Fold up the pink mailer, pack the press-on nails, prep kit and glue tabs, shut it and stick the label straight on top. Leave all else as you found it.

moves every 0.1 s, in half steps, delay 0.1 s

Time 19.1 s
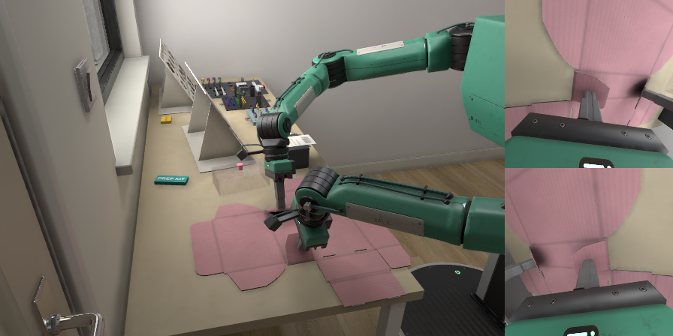C528 R519650465508593463481538591000e564583563 L527649428492593536480463591000e610587358

R504484498 L502484504
R504456500 L503454501
R510422502e495462512 L510422502e499466489
R522408504e496454520 L525408505e504456480
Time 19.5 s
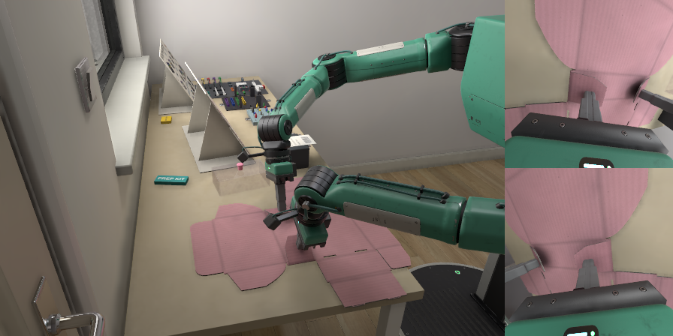C528 R520648464508593463481538591000e564582563 L527647429492593536480463591000e610587359

R556432514503500501500e504464534 L559432511497500499500e516466470
R589470527508500503500e509478545 L592472510492500497500e531478460
R596498548515500504500e514482551 L606498494485500496500
R586510569522500504500e515482548 L606508472478500496500
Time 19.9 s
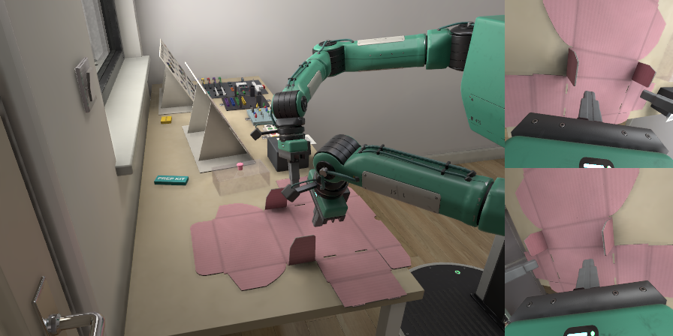C528 R531634467507594466480535592000e565574572 L539634431493594533480466592000e614579351

R575518583526500503500e518484549 L602516454475500495500
R568520591526500503500e521486550 L599520444476502492500
R565520595527500505500e522488549 L599520439476502492500
R565522595525500505500e524490548 L599520439475500495500
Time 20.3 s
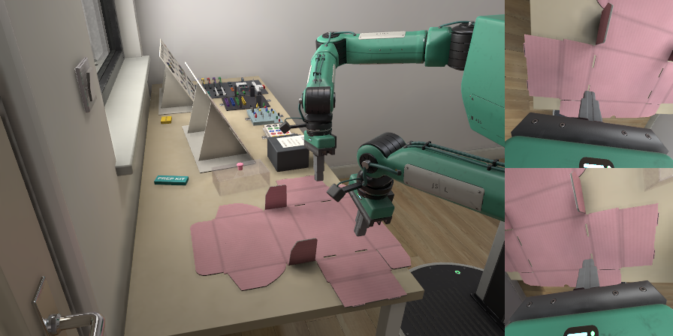C528 R548637485503598483479517596000e569570584 L561637422496599517479483596000e624575342

R563530591521500503500 L595528444478500496500
R555540580516500501500 L583540452484500495500
R535556547 L552558470
R514568520 L519566488
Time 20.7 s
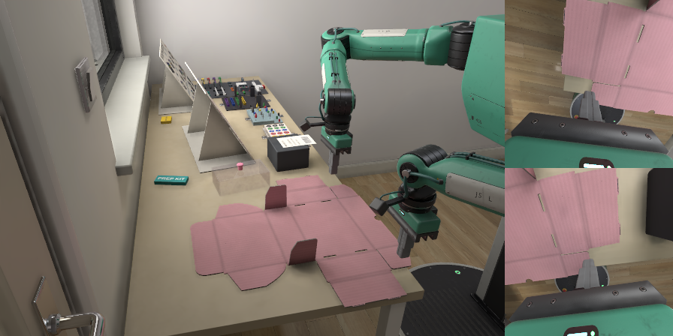C528 R560643502500600497479503598000e575569595 L579642411499600502479498598000e635574334

R502554504 L504552498
R501530502 L500530500
R503510501501498502500 L503512501
hold
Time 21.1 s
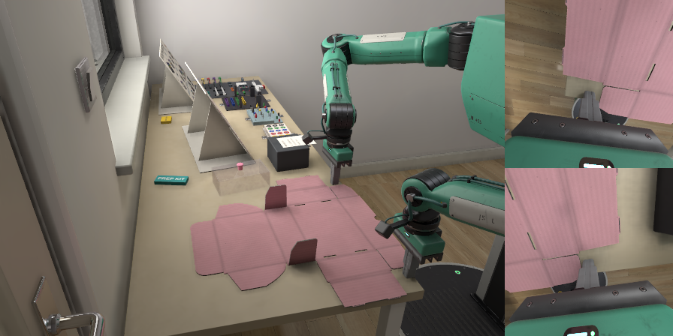C528 R563655506500600499479501598000e576574595 L583655408500600501479500598000e636579334

hold
R508504498 L502502508
R513502494499502498500 L500500518
R513500487e491498487 L498498523
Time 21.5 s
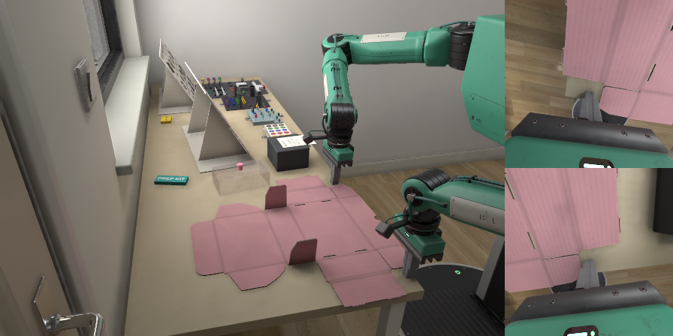C528 R563655506499600500479500598000e576574595 L583655408500600500479500598000e636579334

R512498483 L499498521
R508490485 L501490511
R506478490 L502478508
R505464488 L500464513
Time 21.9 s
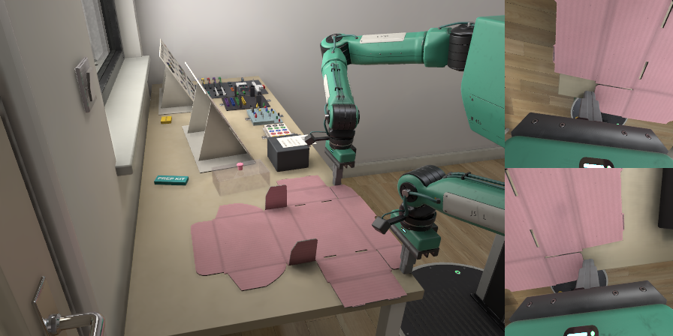C528 R564654504500600500479500598000e575574593 L583654411501600500479501598000e634580336

R505458484 L498458519
R504464480 L496462520e486484507
R504476485 L498476514e492486502
R499500512 L503502487e512496492
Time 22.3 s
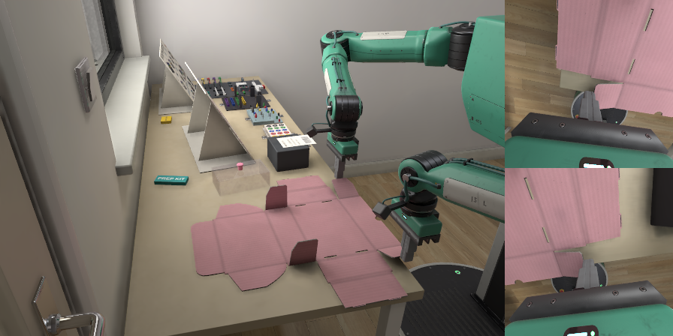C528 R565647502500600500479500598000e574571592 L582646414500600499479501598000e632577336

R495522536 L509524464
R496536529 L509536473
R501538506 L504538496
R504528489 L498526510
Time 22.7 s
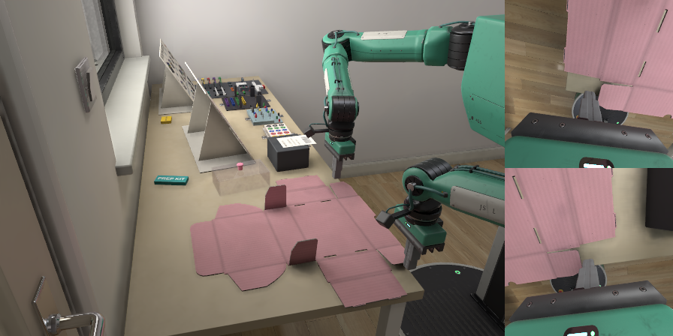C528 R564650507500600499479501598000e576572596 L584650409500600500479500598000e636578334

R504508480 L496508518
R505480479 L497480521
R507456479498500501500 L498458523501500502500
R509450469490500498500e493478495 L496450533511502504500
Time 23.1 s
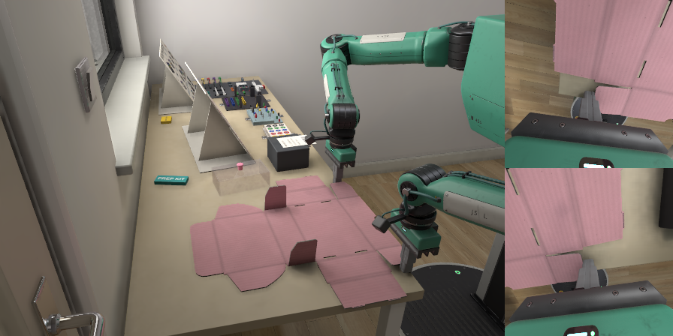C528 R564653504500600500479500598000e575574593 L583653412500600500479500598000e633579336

R511456459480500496500 L493456544520502504500
R512466447475500495500 L490468552524500504500
R513478442472500494500 L489480559527500505500e496506502
R511488441470500495500 L487488560530500507500e501514502
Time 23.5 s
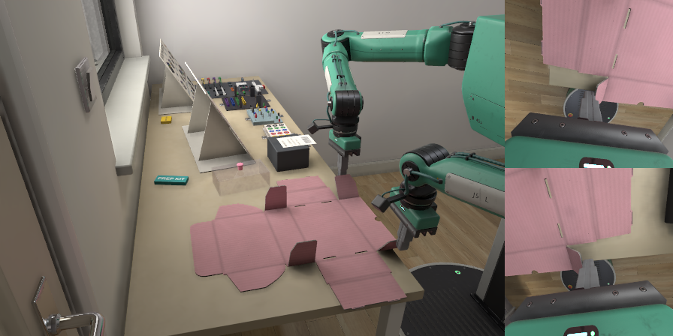C528 R566643496503599488480512597000e574571593 L581643420498599511479488597000e633578336

R513498442469500495500 L490496561531500509500e504522503
R515512445473500495500 L492512555528500506500
R514526453480498496500 L493524548520500504500
R509536460 L493536539510500502500
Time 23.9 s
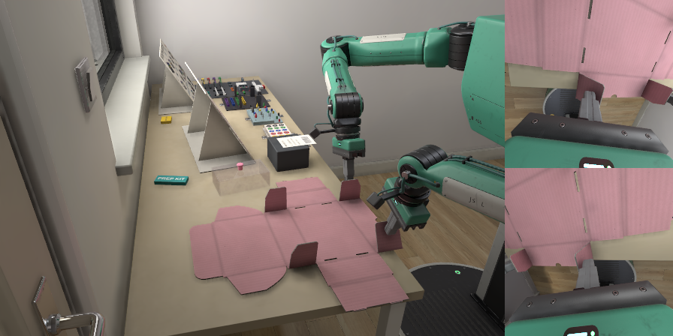C528 R569643483507594468481533592000e575576592 L578643433493594533480467592000e633582337

R507540470496500500500 L495540530
R506532481 L498532519
R505518493 L500518509
R502486499 L502486504
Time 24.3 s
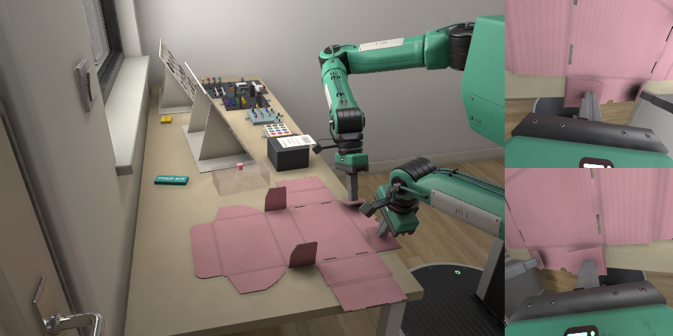C528 R570651476508592463480538590000e573583588 L577651440493593537481463591000e630588341

R502454499e495474503 L503454501
R500420500e493456504 L501420502e492460493
R496402500502500499500 L503404501499500503500e492452493
R462426499508500494500 L499428498494498514500e498466492
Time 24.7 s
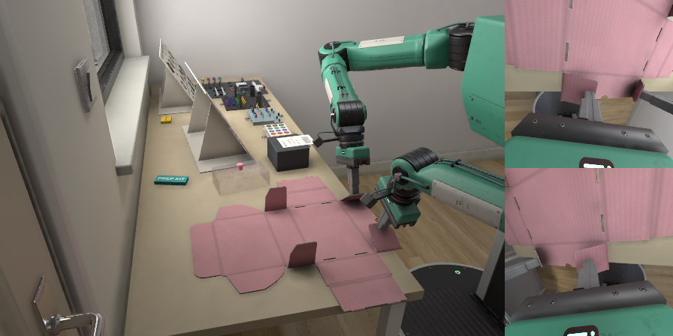C528 R570642476508593463480538590000e572578588 L577642440492593537481463591000e629584340

R424464500513498487500 L497468495488494526500e502482495
R403490499520496481500 L496490491485492532500
R397500500525494479510 L497496490484494535510
R398502502529494477500 L502498490484494535508
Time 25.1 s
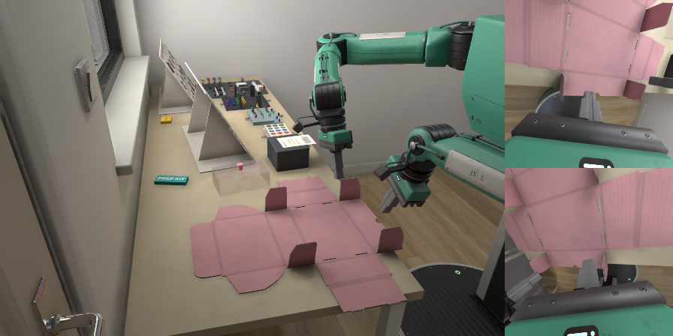C528 R556632476517595472482531593000e568571581 L576633439475593529483467593000e629578339

R400500501529494477509 L504498489486492534504
R400500501527494478500 L504500489486492534500
R403502502526496480509 L504500489486494534504
R419502503523496484500 L503498492487496529500
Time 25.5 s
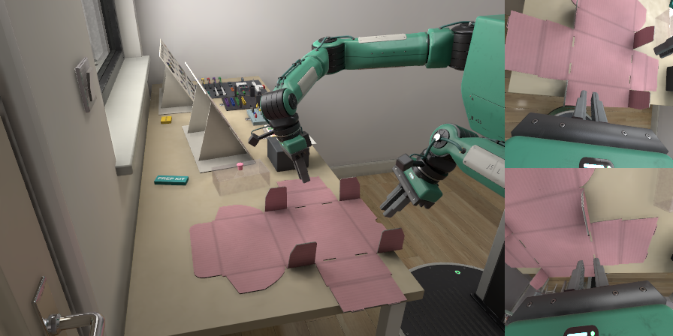C528 R533632475535593493481515597019e561570559 L576633436451586516486474595010e630581339

R435502503520496486500 L502498495489496523500e495512507
R444504504517496489509 L503498496491494522504
R463522503513498494500 L504496494488494526500
R487546502506498499503 L504498491486494529504
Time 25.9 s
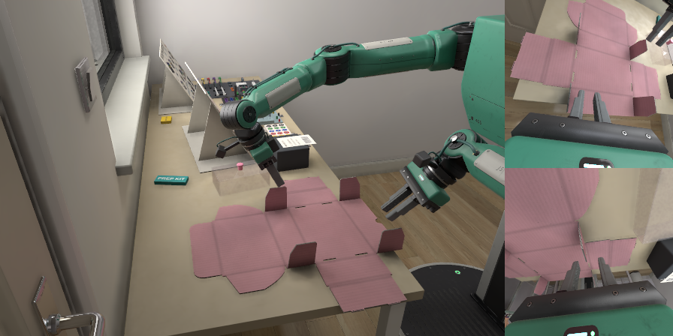C528 R517633475547588507479503598037e560571533 L576633435434575507487479597018e629585340

R501562502 L504496494486494534500e493528517
R504560498501500502491 L504494494484492535504
R503540496 L504496491484492535500
R504514498500500500480 L506496490484492535504
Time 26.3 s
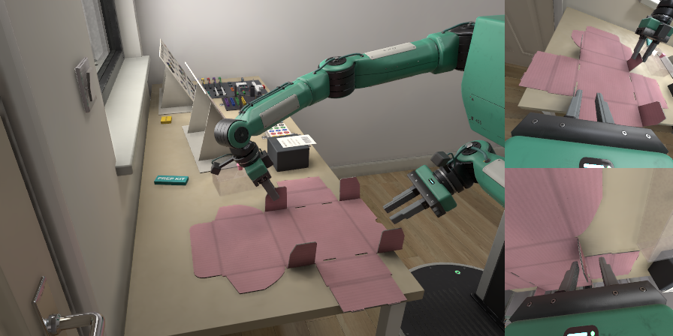C528 R515645475548587510479501598040e562578524 L577632433418557496486487598026e628591343

L506494490484492535500e492528520
L505494493484494535503e491524518
R504498503e502496490 L506494495484494535500
L508494494486492534504e512544514
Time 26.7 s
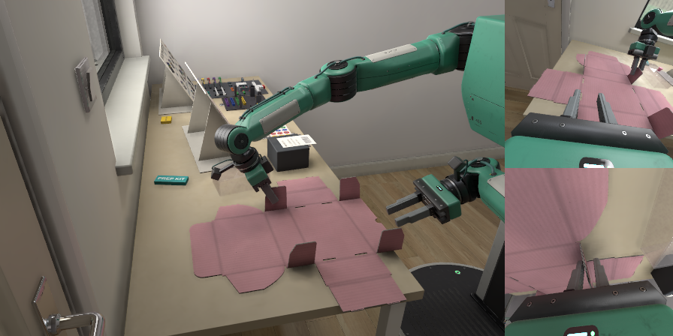C528 R515647474548587510479501598020e563579523 L578631430407533486483495598033e627598347

L506510495489494528500e531556509
L505534497492498515503e538554504
L503544501496500506500e529540504
L502542504e513524507
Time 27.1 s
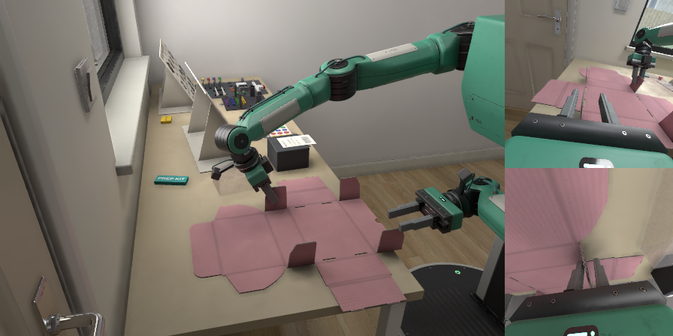C528 R515647474548587510479501598020e563578523 L579635429403513480480500598040e632609349

L501538506500500500500
L499534507
L500520504
L502506504500500500497
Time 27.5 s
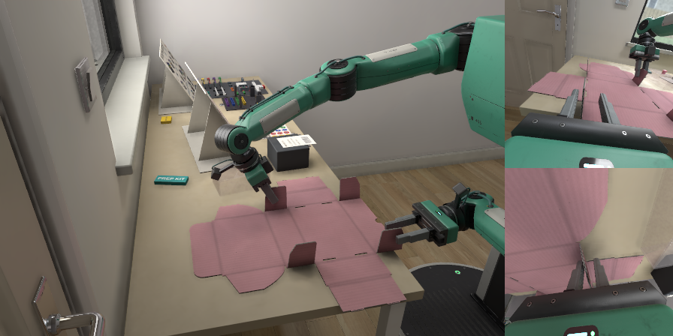C528 R515647474548587510479501598020e563578523 L579644430403512480479500598040e634614351

hold
L501498502500500500489
hold
R504498503500500500480 L503498501500500500474
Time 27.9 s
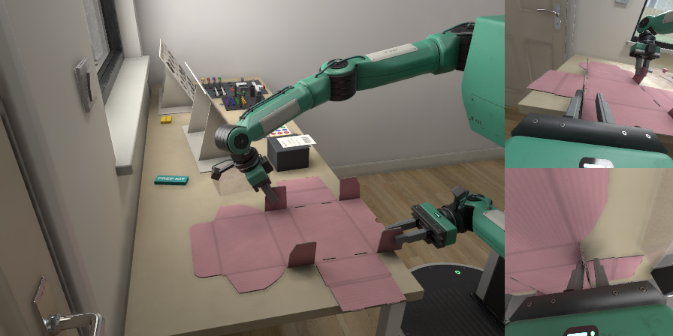C528 R515647474548587510479501598020e563578523 L579645430403512480479500598026e634615352

hold
hold
R501498506501500502500
hold
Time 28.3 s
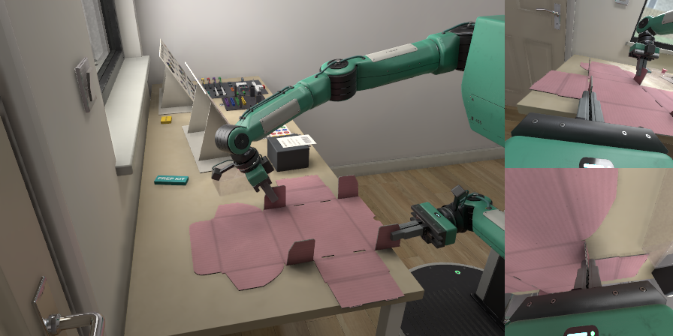C528 R515647474548587509479501598002e563578523 L579645430403512480480499598002e634615352

hold
L497496499503500483500
L492494497505500466500e493472486
L489494496505498462500
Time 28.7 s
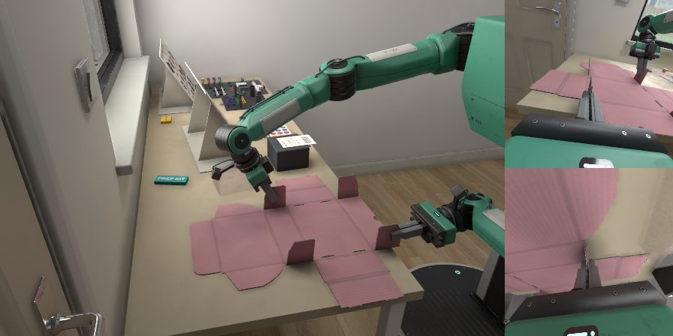C528 R515647474548587509480501598002e562578523 L578644430403517480480499598002e634614351

L489494496505498462500
L488496495507500461500
R502498504500498504500 L488498495507500461500e489464487
R504494504499498516500 L489500496507498461500e484464490
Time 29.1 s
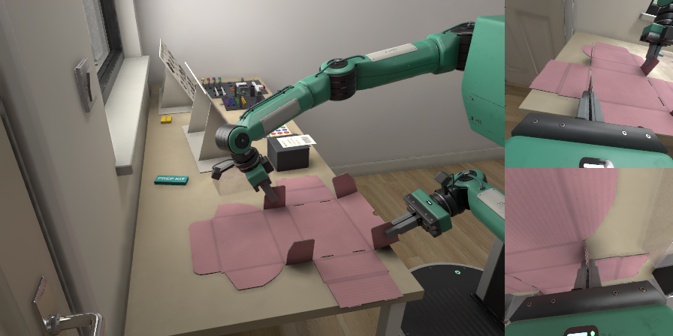C528 R515647474547588509480501598002e562578523 L575643430412544482480499598002e633608348

R508488507495498527500 L489502496505498462500
R511486508493498535500 L489504496505500462500
R512484505492496538500 L489506496505500460500
R513486504492496538500 L488508495506498459500
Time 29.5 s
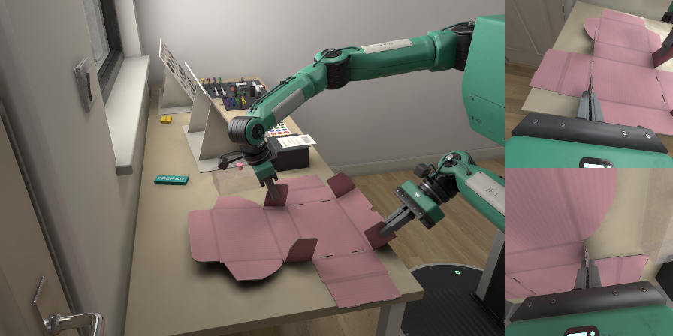C528 R516645474531595506480500598002e560573540 L572642429427566486480499598002e630601346

R515486504492498538500 L487510493506498459500e481474503
R515488504493498539500 L486512494506498459500e479474504
R515488504495496538500 L487514496506498459500
R518492504494496537500e507476546 L488516495506500459500
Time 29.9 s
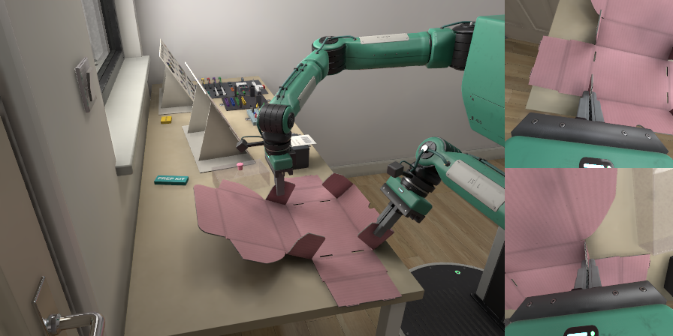C528 R519643475506600500481501598002e561568556 L569642428446583490480499598002e627595345

R518492504494496537500 L488518495506500459500
R518492504494498537500 L488522495505498462500
R517494503494498537500 L488524495505498462500
R517498503494498537500 L490528494505500462500
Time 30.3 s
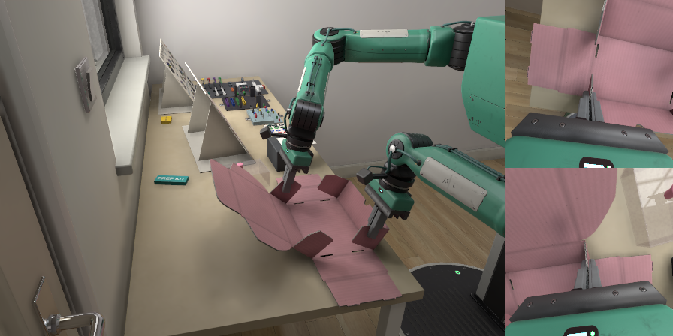C528 R523641476474596494480501598002e562564566 L566642428476597496479499598002e623592348

R517498503494498537500 L493530495505500462500
R520500504494498537500 L493532495505500464500
R518500504493498539500 L495532494504500467500
R517502503493498539500e504520507 L498530496502500477500
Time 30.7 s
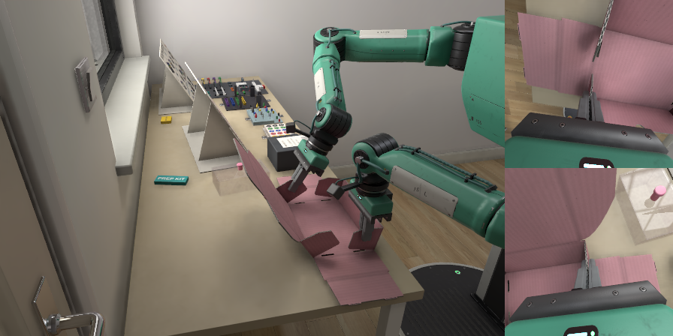C528 R527641477448585489480501598002e564565571 L563644427505600502479499598002e618592352

R516504501495498538500
R516504501495498538500
R517506503494498537500
R514504502494498532500
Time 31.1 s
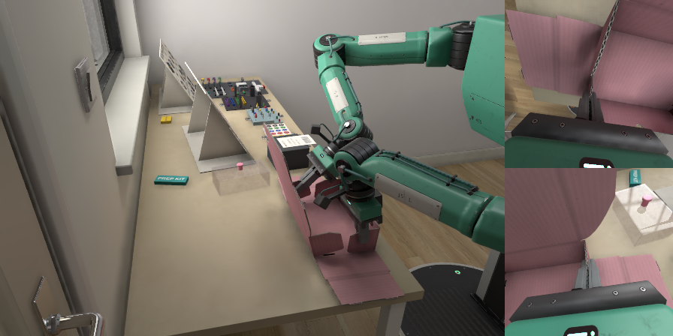C528 R530642478426566484480501598002e565572572 L562645427517598504479499598002e615592355

R511504499495498527500
R508506498497500521500e499520489
R506506499497500517500
R506506499498498514500
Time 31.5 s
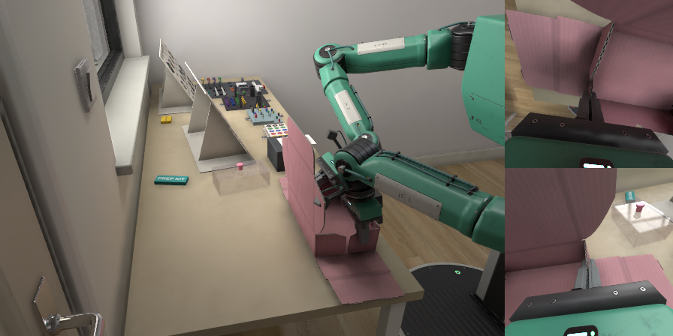C528 R533644478415550482480501598002e566578572 L562645427517598504480500598002e615592355

R504508498499498512500
hold
hold
L502506499499500503520
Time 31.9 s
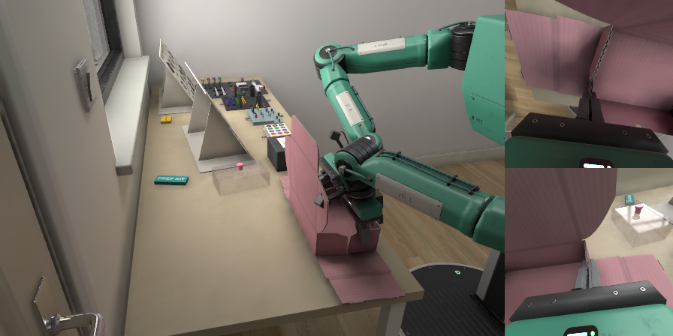C528 R533643478414548481479501598002e566579572 L563645427517598504480500598002e615592355

L504490498500500500500
L502456499
R499506503499502512500 L501426497502500504500e496464488
L502426477513498509500
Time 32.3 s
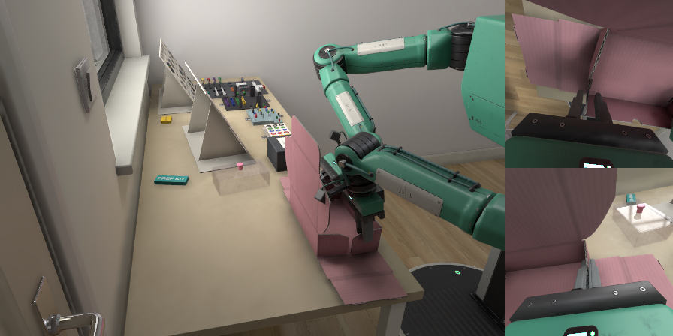C528 R534643478414548480478501598002e566579572 L563639427517598504480499598022e615591355

L505444451526498512500
R498508501497500508500 L502472432533496513500
R497508504493500508500 L497494423534496514494
R496508506490500507500 L496506419535496516500
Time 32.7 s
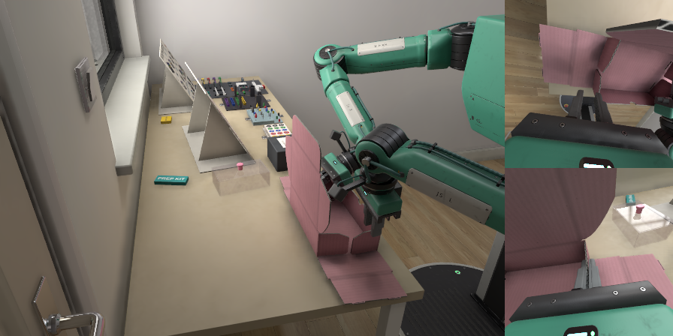C528 R534643478414547480479502598002e566579572 L563629415508597524479478595020e626587343

R497508508486502507500 L496510419535496516496
R497508508485502505500 L494510420534496514500
R497508508485500505500 L494510420534498514497
R496508506489500505500 L494518425534498514500
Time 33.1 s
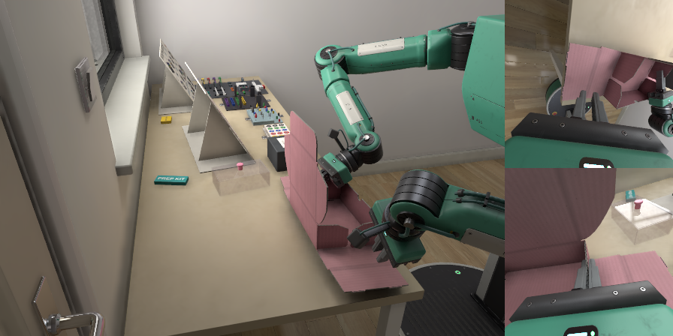C528 R534643479415547476479511597002e567580576 L562631397496587549480451585008e646590332

L495530431534496514500
R496508502497500508500 L496556457529496513500e540526496
L497578486521498510492e519532506
L496572513
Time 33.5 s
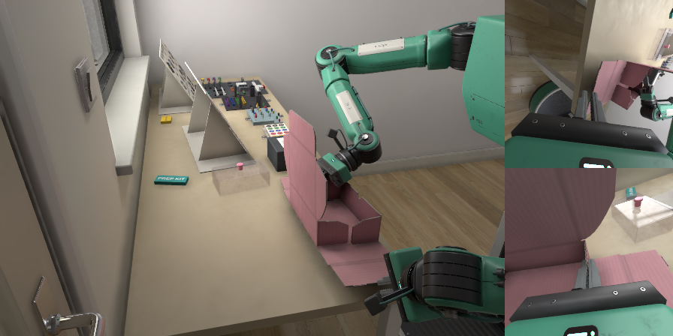C528 R533643479415547475479514597002e568581578 L561641385487572568485431571000e659595329

L494548532
L494524541
R496506502501502511500 L494508541
R497506499506502513500 L495498530
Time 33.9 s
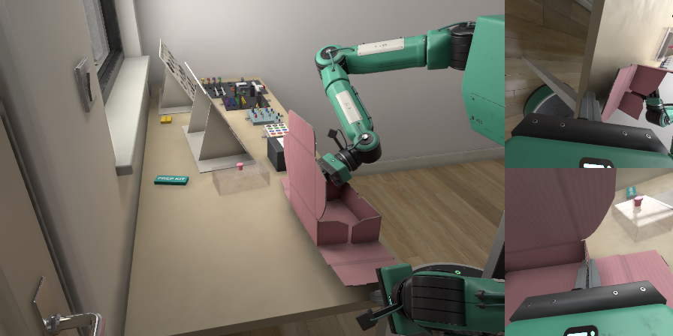C528 R533643479415547475479514597002e568581578 L559651391486571569485429569000e658600331

R499506498510500511500e491502478 L497492517
R498504496513500512500 L497482513504500500500
R498504496513500512500 L499472516508500503510
R497506499510500511500 L496468520511500504507
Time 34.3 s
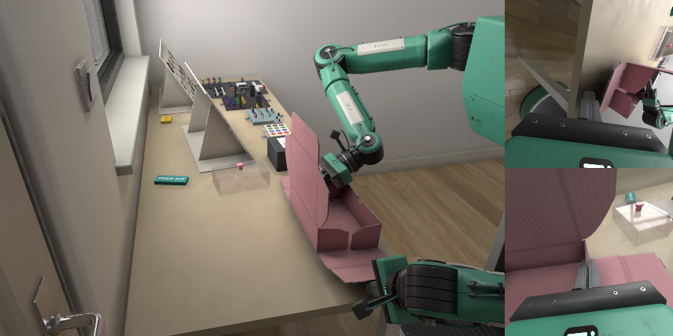C528 R534643478414547479479505598002e567580574 L558648395486569571486428568000e656601332

R498506501 L496470522513500503519
L495480527514500502500
R498506501502500508500 L495486531515500504522
R499508503 L494494537515500504500
